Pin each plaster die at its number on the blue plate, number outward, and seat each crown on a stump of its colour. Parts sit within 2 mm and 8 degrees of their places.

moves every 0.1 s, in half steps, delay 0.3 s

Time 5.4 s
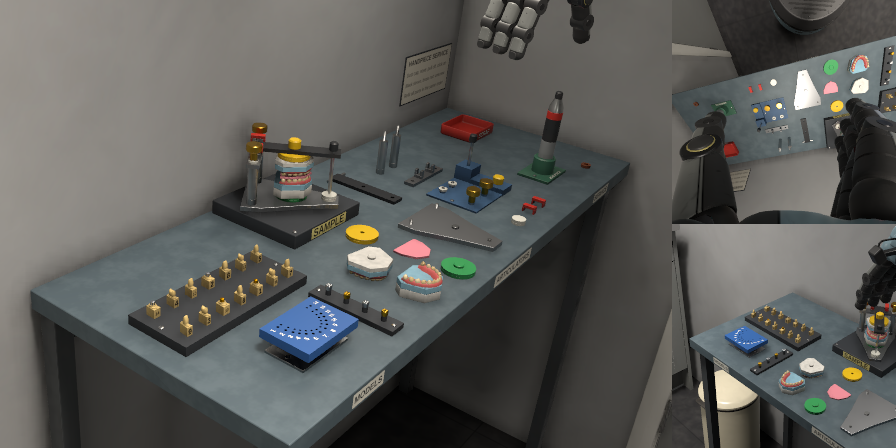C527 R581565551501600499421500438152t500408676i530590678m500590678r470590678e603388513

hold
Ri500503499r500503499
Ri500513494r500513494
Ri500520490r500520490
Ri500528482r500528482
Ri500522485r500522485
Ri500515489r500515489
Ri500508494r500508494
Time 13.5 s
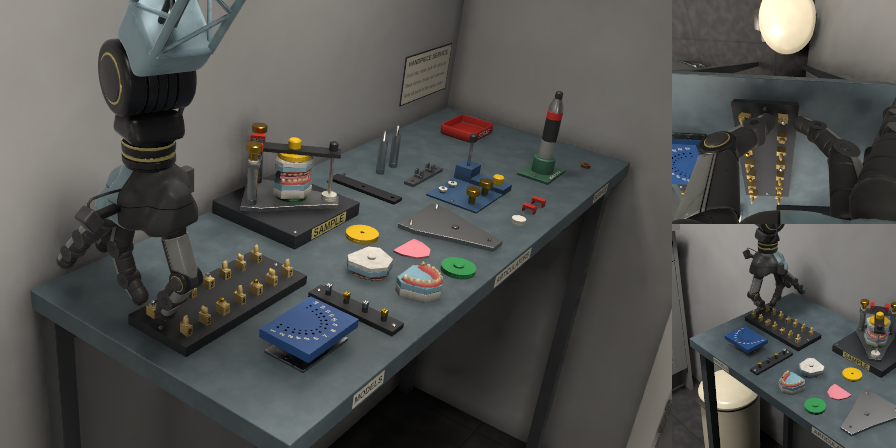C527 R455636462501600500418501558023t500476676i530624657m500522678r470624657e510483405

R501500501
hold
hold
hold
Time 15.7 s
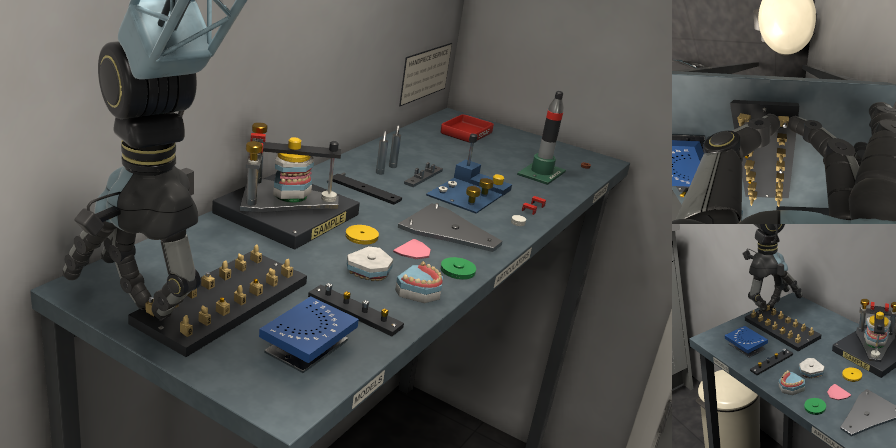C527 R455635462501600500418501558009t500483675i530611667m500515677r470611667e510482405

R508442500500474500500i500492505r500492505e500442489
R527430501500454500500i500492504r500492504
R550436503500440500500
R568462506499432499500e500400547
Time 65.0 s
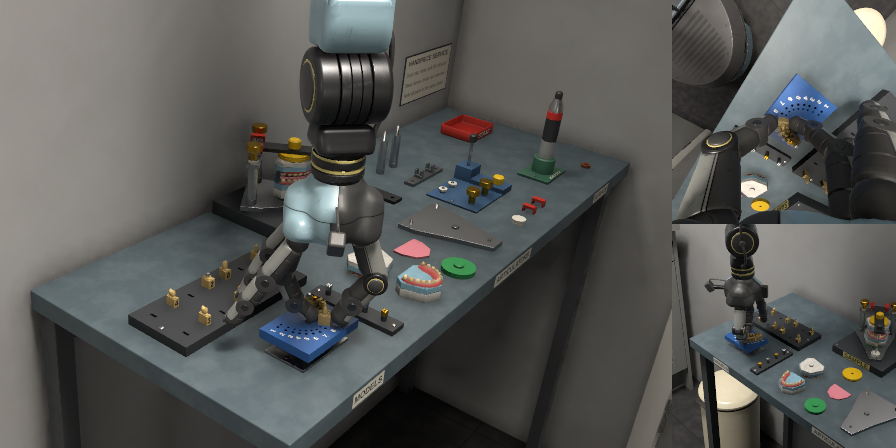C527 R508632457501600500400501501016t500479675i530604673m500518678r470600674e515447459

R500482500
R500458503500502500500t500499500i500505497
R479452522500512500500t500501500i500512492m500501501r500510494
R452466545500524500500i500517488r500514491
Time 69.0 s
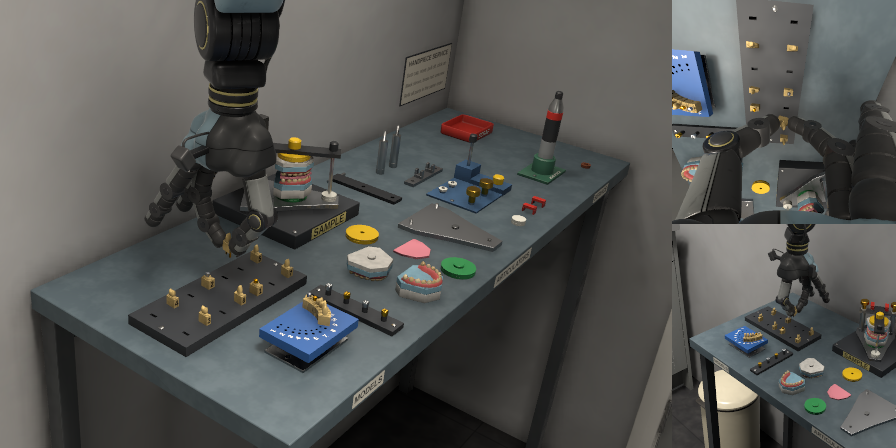C527 R478622484500600500416500554009t500482675i530606671m500515677r470607670e510453434

R595502405500482497500
R581504422499486499500e516462550
R560508442499490499500
R547514456499494499500i500499500r500498501
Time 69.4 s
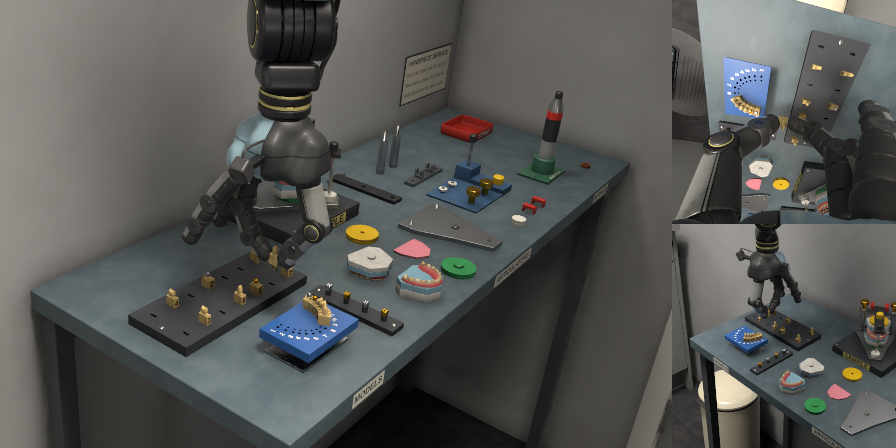C527 R496619465500600501409500542009t500482675i530602673m500515677r470601674e513439437

R533522471499496499500
R517532488
R504534498i500497501
R500528500
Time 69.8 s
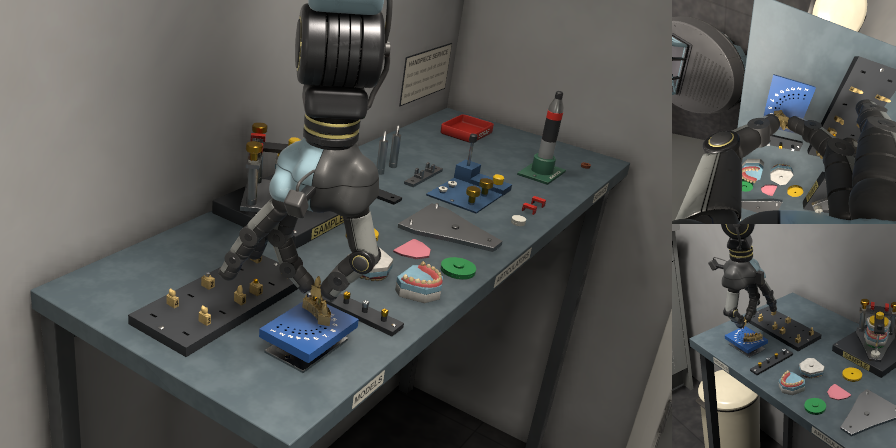C527 R507622455501600501407500537009t500482675i530601674m500515677r470598675e516437453

R502516504i500496502r500499500
R502506504i500496502
hold
Rr500497501
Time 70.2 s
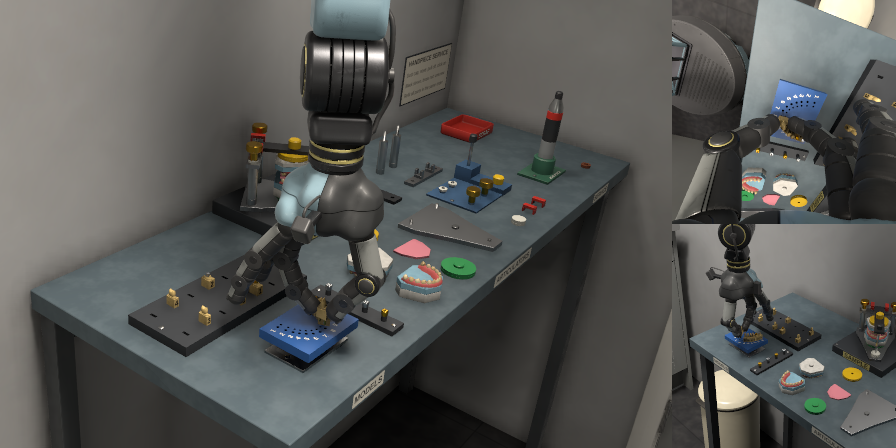C527 R508628455501600500407501537009t500482675i530598675m500515677r470598675e516443456

hold
R501500501
R503502503
R503504503
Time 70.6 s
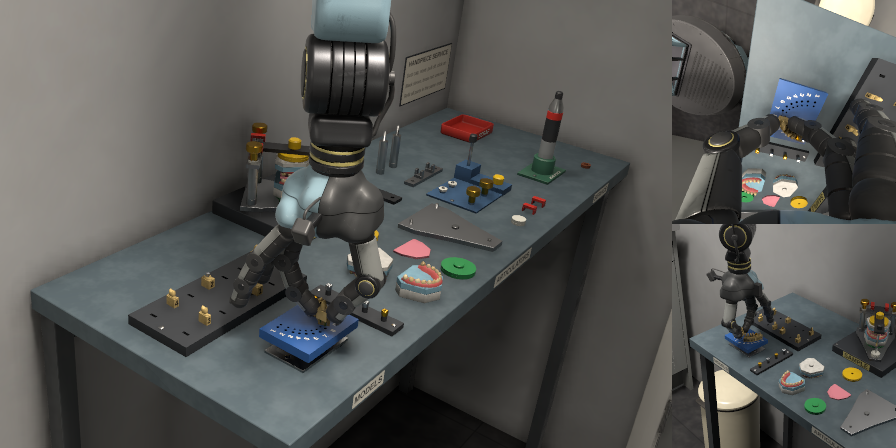C527 R507628455501600500407501537009t500482675i530595676m500515677r470595676e516443457

R502506504
R500508503
R501510501
R500512500
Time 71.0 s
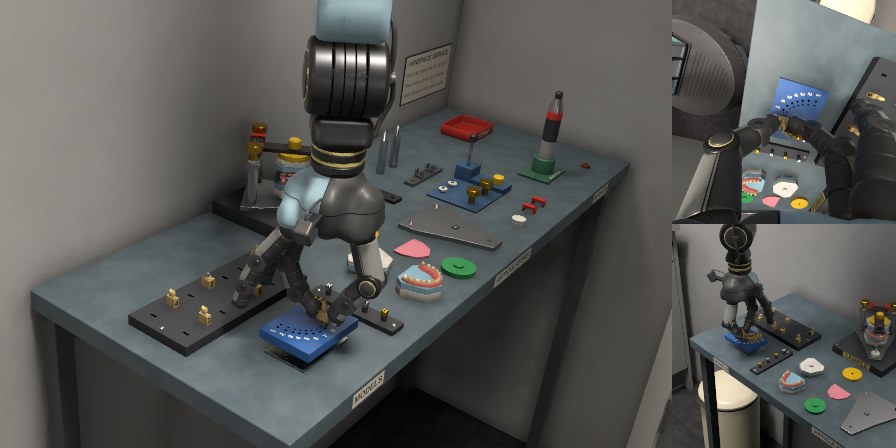C527 R508629456501600500407501537009t500482675i530595676m500515677r470594676e516444459

R501510501
R500506500
R500502500
hold
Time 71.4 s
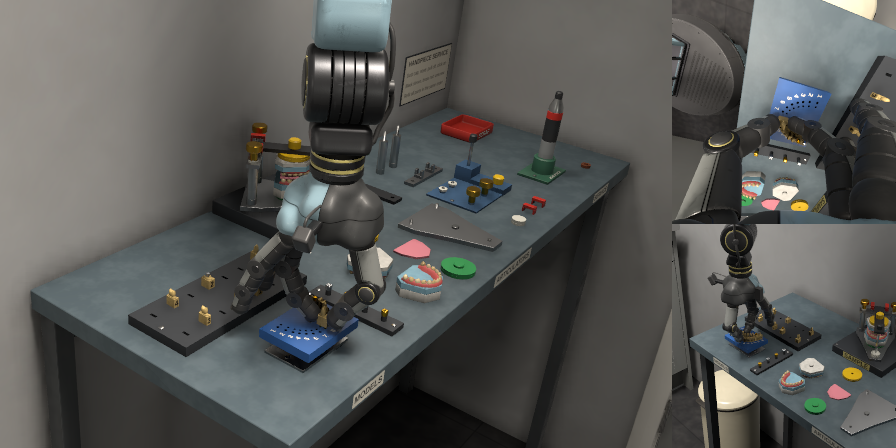C527 R508631456501600500407501537009t500482675i530595676m500515677r470594676e516446460

hold
Rt500508497m500488496
Rt500502499m500496499
Rt500499500m500501500
hold
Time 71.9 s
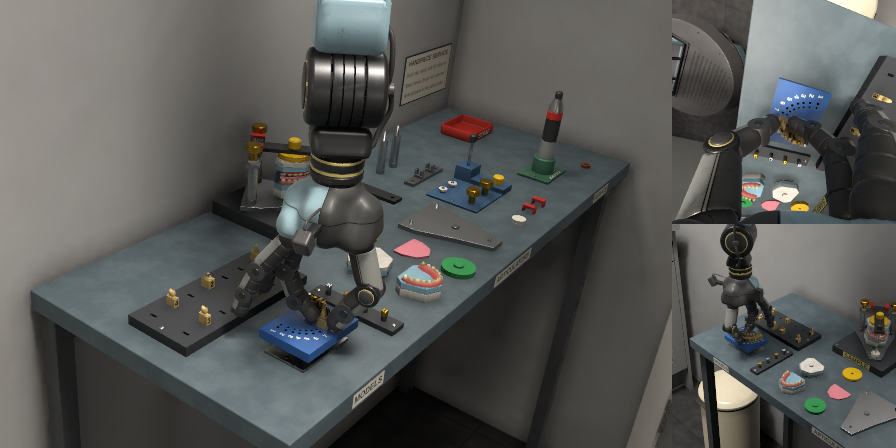C527 R508632456501600500407501537009t500482675i530595676m500515677r470594676e516447460

Rt500499500
Rt500499500m500500499
Rt500496500m500503500
Rt500496500m500504500
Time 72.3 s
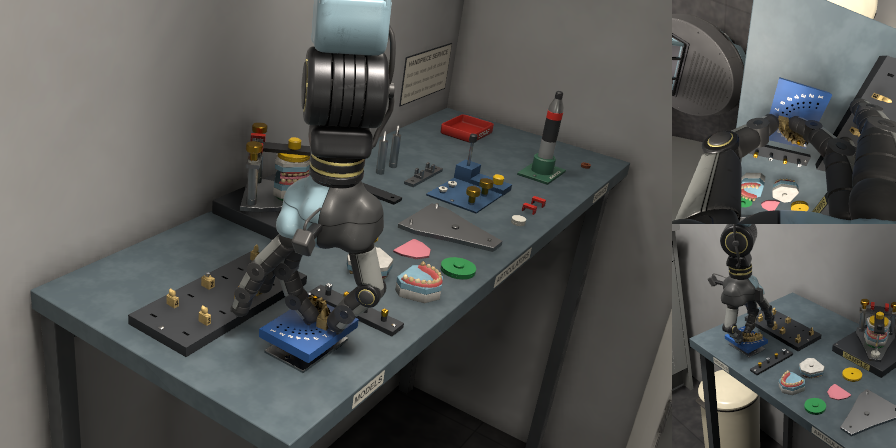C527 R508632456501600500407501537013t500481675i530595676m500517678r470594676e516447460

Rm500503500
Ri500514492m500502500r500515492
R500494500i500520488m500502500r500517491
R501468501i500521487r500520488
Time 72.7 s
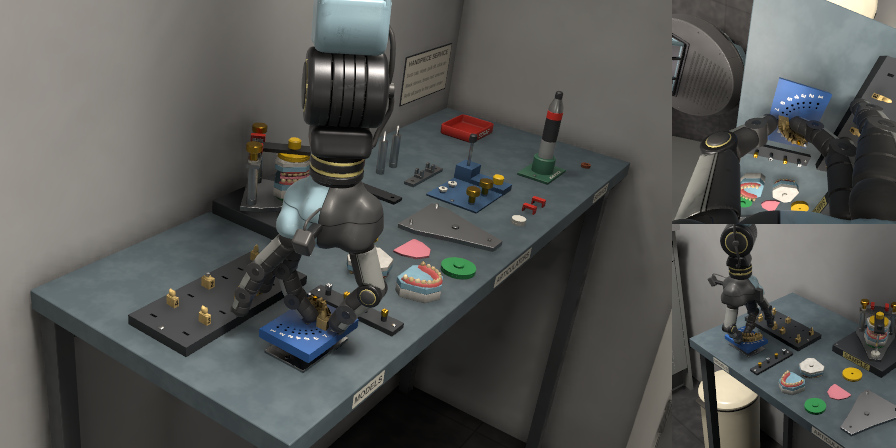C527 R508632456501600500407501537018t500478675i530595676m500519678r470594676e516447460

R498448511500502500500i500515489r500516489
R484458546500510500500i500511492r500513490
R471478583499516499500i500508494r500509493e482494423
R460496610498520496500t500499501i500505496r500505495e478524430
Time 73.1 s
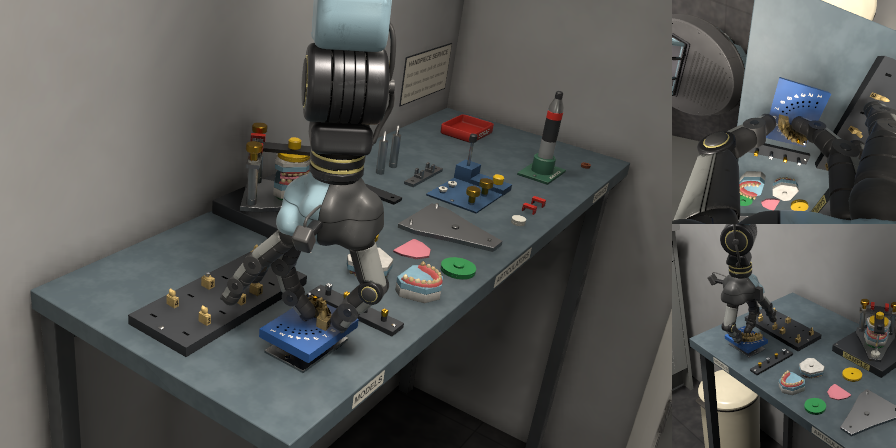C527 R508627456501600500407501537022t500477675i530614665m500521678r470612667e516441458

R456504620498522496500i500502498e482542458
R460516619500522497500r500502499e486560489
R462524610500518500500e491564513
R475542573500512500500e494566521
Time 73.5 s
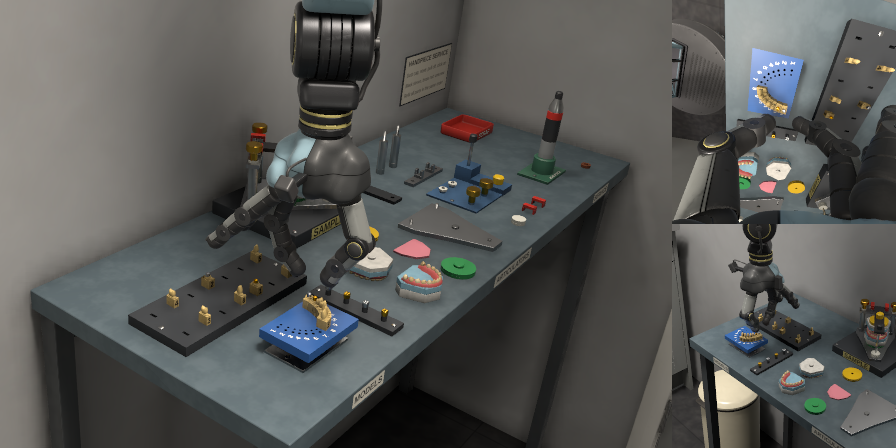C527 R501623474502600499412503548022t500476676i530623658m500522678r470623658e513444445

R488556533
R497552506
R500536500
R501518501
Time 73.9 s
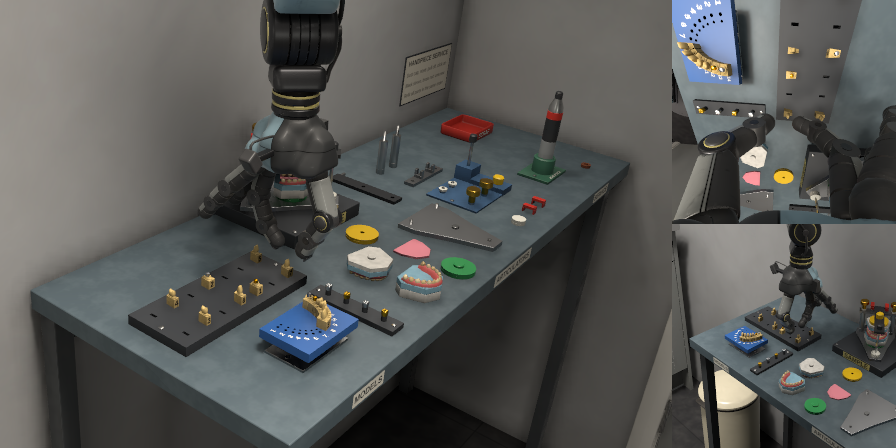C527 R494630493504600497418505558023t500475676i530624657m500522678r470625657e511458448

hold
Rm500501501
hold
Rt500502500
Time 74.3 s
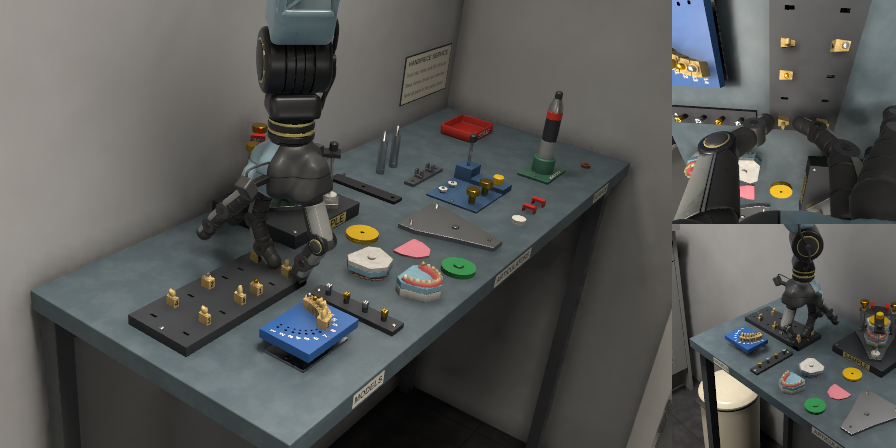C527 R494636493503600498418504557023t500475676i530624657m500521677r470625657e511462450

Rt500506500m500497501
Rm500496501
Rt500506499m500496500
R501502499t500506500m500494500
Rt500506500m500494500
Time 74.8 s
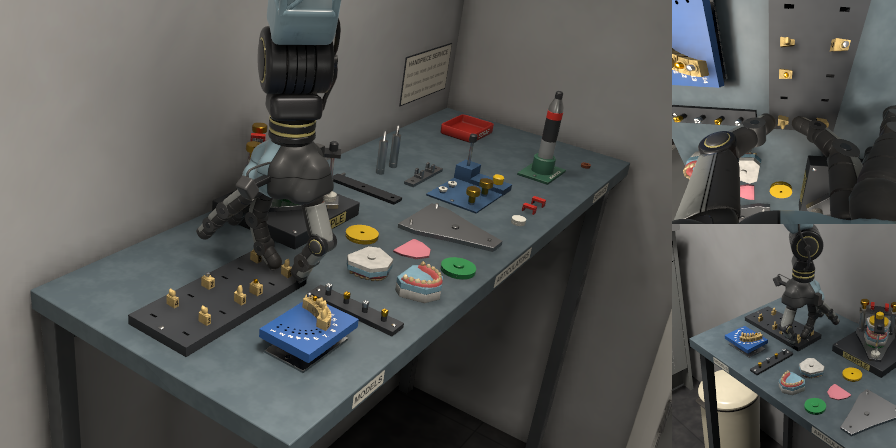C527 R494636493503600498418503558019t500478676i530624657m500520678r470625657e511462450

Rt500501500m500499500
Rt500504498i500498502m500493497r500498502
Rt500509496i500493506m500486494r500493506
Rt500513494m500481491
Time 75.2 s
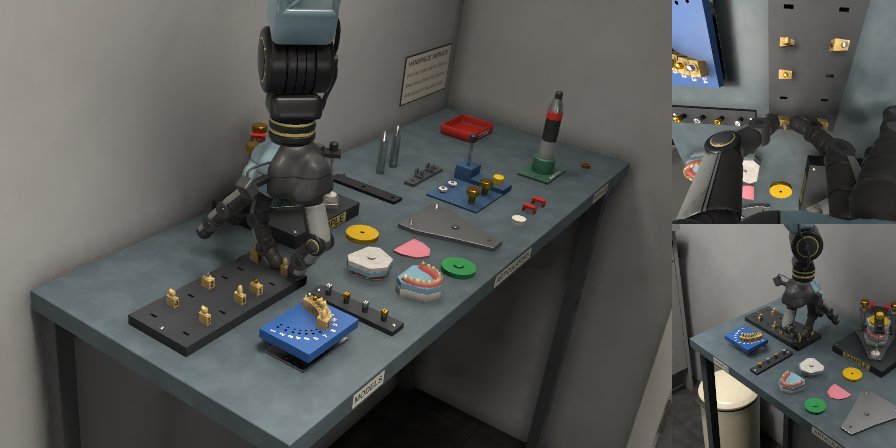C527 R494636493503600498418503558011t500482677i530624657m500517679r470625657e511462450

Ri500492506m500482492r500492506
R500496500i500492506m500481493r500492506
R500490500t500512495i500492506r500492506
R500488500i500492505r500492505
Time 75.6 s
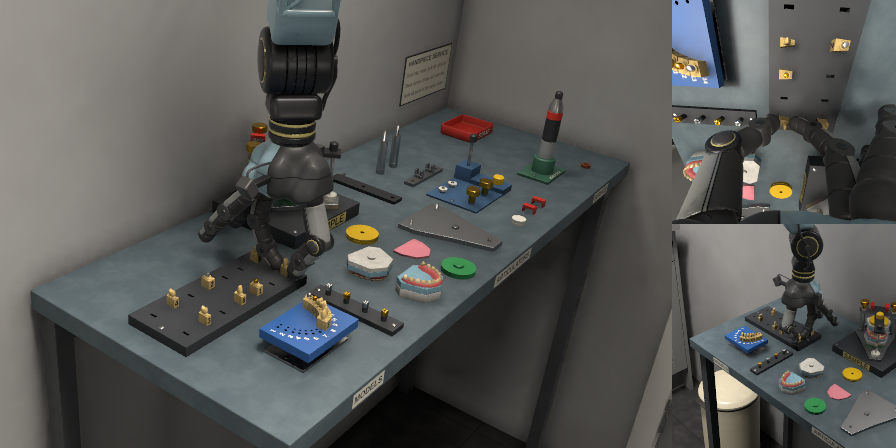C527 R494636493503600498418504558009t500483676i530619662m500516677r470619662e511462450

R500484500i500492505m500481492r500492505
R500468500500502500500i500492505r500492505
R503448497500504500500i500492505r500492505
R508434477501508501500i500492505r500492505e503434470
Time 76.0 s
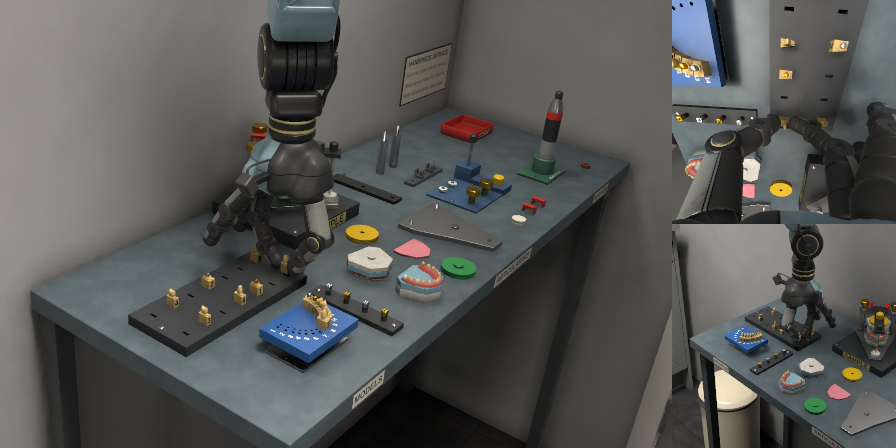C527 R494635493503600498418504557009t500484676i530609669m500516678r470609669e511460450

R514430450501512501500
R521452416501516501500
R529480393500520500500
R535500384500520500500e502470460
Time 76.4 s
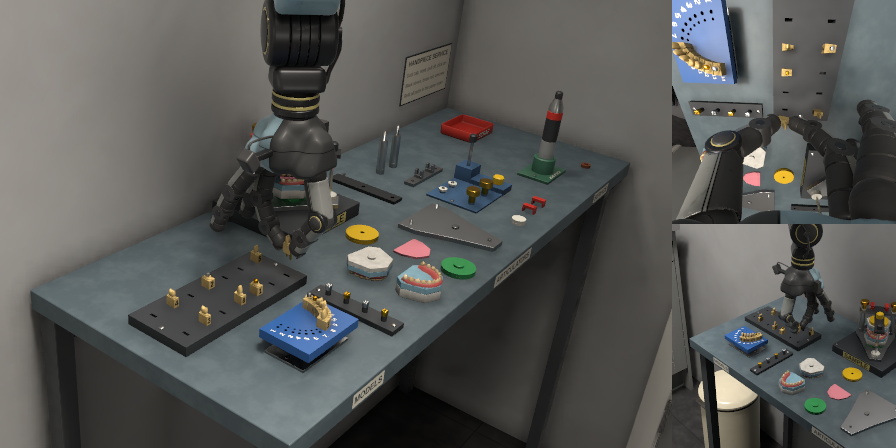C527 R495624490502600499421502561009t500484676i530600674m500516678r470600674e512447445

R533502383501518501500e503472470
R532508396501514499500e504482496
R526516417500510500500e507496539
R516528454e509514578
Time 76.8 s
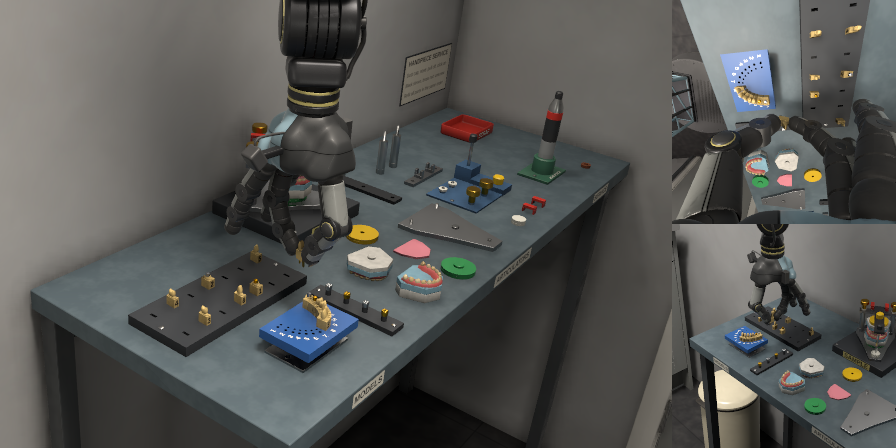C527 R501619468501600500430501571009t500484676i530598676m500516678r470598675e513438439

R509536484e510526592
R504532501e509532575
R501526501e507526554
R500514500e505514532
